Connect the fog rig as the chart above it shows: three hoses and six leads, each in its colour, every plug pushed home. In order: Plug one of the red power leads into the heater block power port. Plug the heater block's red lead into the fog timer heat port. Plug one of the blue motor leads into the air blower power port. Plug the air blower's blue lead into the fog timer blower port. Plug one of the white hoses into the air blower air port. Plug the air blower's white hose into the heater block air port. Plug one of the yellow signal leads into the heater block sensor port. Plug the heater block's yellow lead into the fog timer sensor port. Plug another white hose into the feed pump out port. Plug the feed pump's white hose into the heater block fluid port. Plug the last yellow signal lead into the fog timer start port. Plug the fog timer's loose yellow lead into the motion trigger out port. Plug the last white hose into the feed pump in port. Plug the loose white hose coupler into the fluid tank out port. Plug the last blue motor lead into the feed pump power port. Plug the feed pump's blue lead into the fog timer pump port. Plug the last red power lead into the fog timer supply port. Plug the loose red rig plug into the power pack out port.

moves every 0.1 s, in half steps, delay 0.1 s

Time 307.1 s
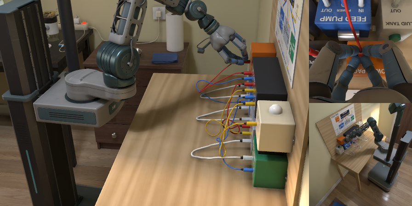C528 R576639606569571487562451561009t500483657i517500657m500511655r488500655e481558582

R507500498
R512498495
R516498494
R521498491
R519498493
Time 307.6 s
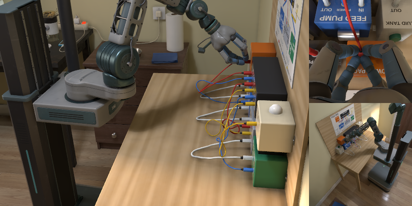C528 R577639606569572487562451561009t500483657i518500657m500511655r488500655e482558582

R519498493
R517498492501502496500
hold
Rt500507497i489500495m500497498r503500498
R509500496t500503498i494500497m500498499r502500499
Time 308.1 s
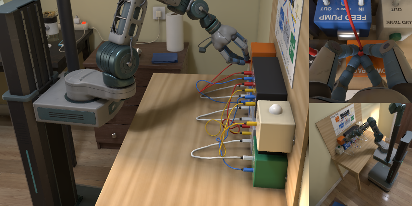C528 R578639606569572488562451561010t500482658i520500658m500511655r488500655e482558582

R500502500t500499500i499500500m500501500r499500500e497506497
R496502501t500498500i502500500m500503500r497500500
R491502502t500496500i504500500m500505500r495500500
R489502503t500498500i502500500m500502500r498500500
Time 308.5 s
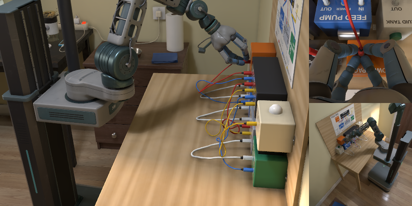C528 R577639606569571487562450560013t500480658i521500658m500513655r486500655e482559581

R489496503t500495500i505500500m500507501r494500501
R485492502t500493500i506500500m500511502r489500502
R481486503m500511502r489500502
R478484504t500491500i508500500m500514502r487500502
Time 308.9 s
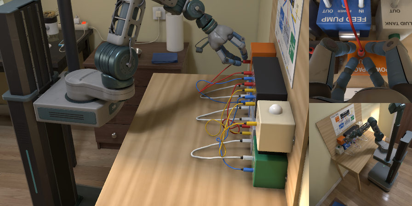C528 R574638606570571487562450560029t500474658i527500658m500522656r478500656e480558581

R478484504t500493500i507500500r490500501
R467482506499500502500
R450474509501500504500m500504500r496500500
R426470513502500509500m500502500
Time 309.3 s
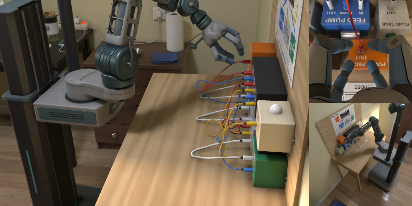C528 R568634608569571487562450560048t500466658i534500658m500533658r467500657e476556579

R407470516503500513500
R394472517502500517500
R390476518503502521500
R390480518503502521500
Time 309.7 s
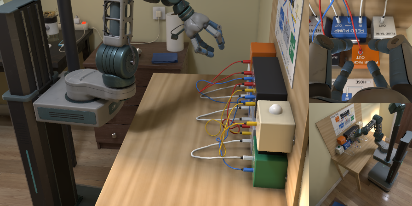C528 R547628611562578489566455560050t500466658i534500658m500534658r465500657e467552572

R392484519503500521500
R405488516501500519500
R427490511500502515500
R450494509500502508500
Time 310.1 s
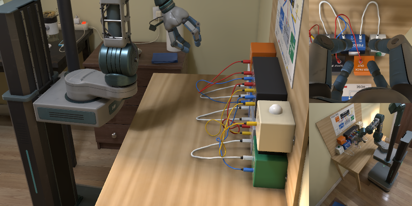C528 R526624615552585491572463559050t500466658i534500658m500534658r465500657e462551565

R470498504
R485500502
R496500501499500502500
hold
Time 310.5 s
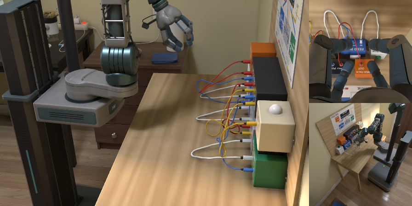C528 R520624616550586491573464558050t500466658i534500658m500534658r465500657e462551564

hold
hold
hold
hold
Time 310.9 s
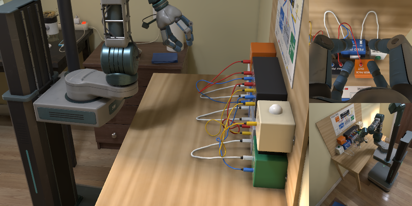C528 R520624616549587491573465559050t500466658i534500658m500534658r465500657e462551564

hold
hold
hold
hold
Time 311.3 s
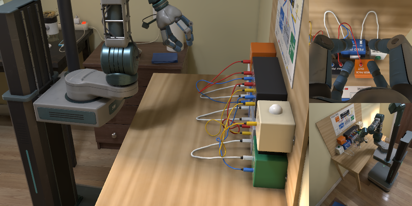C528 R520624616549587491573465559050t500466658i534500658m500534658r465500657e462551564

done
